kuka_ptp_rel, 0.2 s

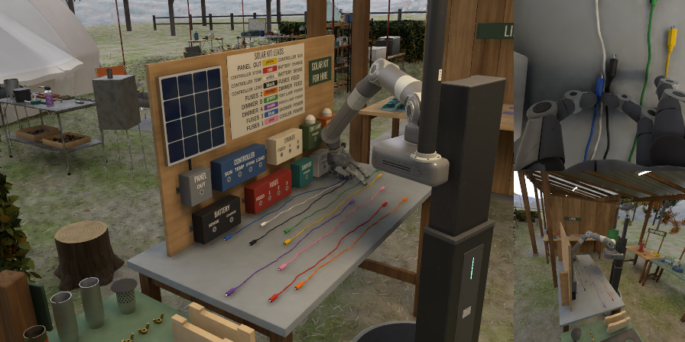R joints 29 75 27 79 114 -56 35, 674 -241 8, 6 -42 -90, -93 -36 11, 6, tips 0 -16 159, 30 102 174, 0 13 161, -30 112 166. Torso joints 898. Base. Camera -923 1364 851, 78 -53 -33, -57 -82 -4

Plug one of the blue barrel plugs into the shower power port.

GRIP(0.3)
